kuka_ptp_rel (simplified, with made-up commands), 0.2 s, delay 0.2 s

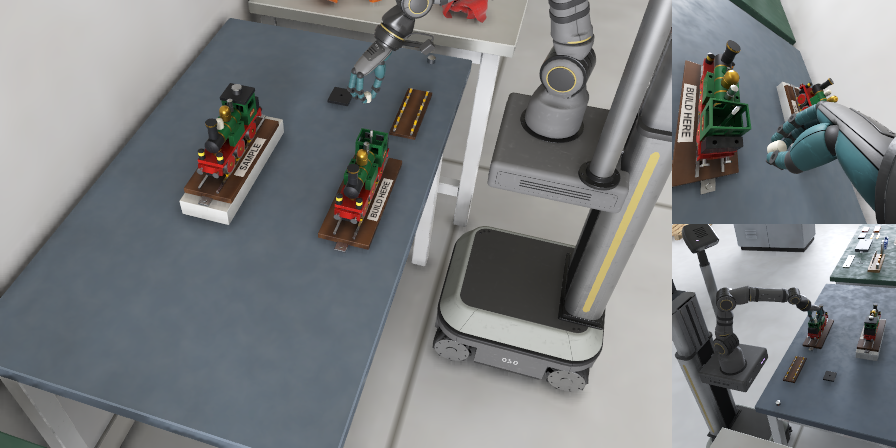R joints 10 8 41 99 8 39 -21, 453 257 183, 0 0 -100, 70 71 0, 11, tips 13 28 105, 20 51 105, 5 52 105. Torso joints 464. Base. Camera 143 1389 1061, 22 -64 -74, -95 -31 -1

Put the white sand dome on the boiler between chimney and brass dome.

PTP_REL {A1 -3.84, A2 0.85, A3 -0.64, A4 -0.72, A5 -5.66, A6 -0.94, A7 8.41}
GRIP(0.0)
